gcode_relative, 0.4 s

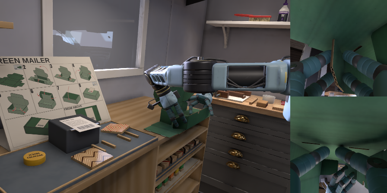R 507 -111 915, 11 80 -59, -99 4 -13, 7, tips 19 -19 131, 19 3 130, -19 91 116, -19 -93 115. L 471 117 925, -47 -29 -83, 53 -85 0, 9, tips 18 13 131, 19 -12 131, -19 -13 131, -19 14 131. Base. Camera 74 956 1226, 56 -80 -22, -81 -59 8

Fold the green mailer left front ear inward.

T1 G91 G1 X0.0 Y0.0 Z0.0 A0.0 B0.0 C0.0 S7.1
T2 G91 G1 X7.4 Y26.0 Z3.9 A0.0 B-0.1 C11.2 S46.4
T2 M100 (thumb) 0.0 18.1 0.0
T2 M100 (index) 0.0 -24.9 0.4
T2 M100 (middle) 0.0 -18.1 0.0
T2 M100 (ring) 0.0 21.5 -0.3
